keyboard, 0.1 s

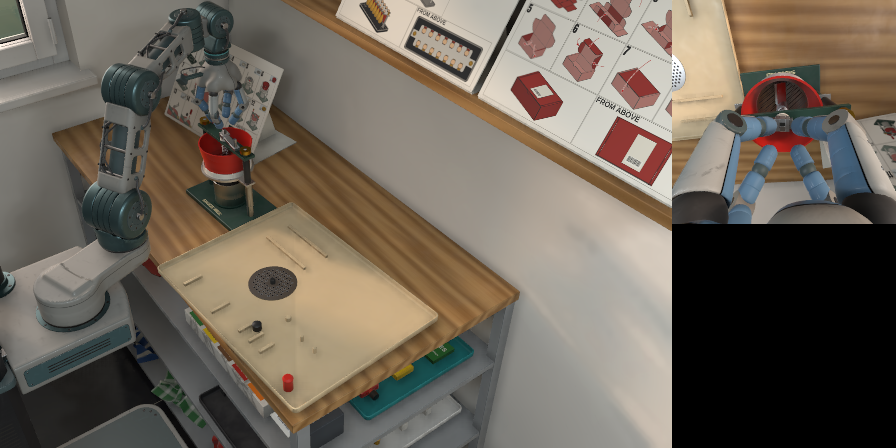R -281 989 1655, -1 100 1, 20 -1 98, 31, tips 0 -25 158, 25 0 157, 0 25 157, -25 0 157. Base. Camera 1263, 0 63 78, 100 -1 0

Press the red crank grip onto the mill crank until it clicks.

> d1 r8 s2
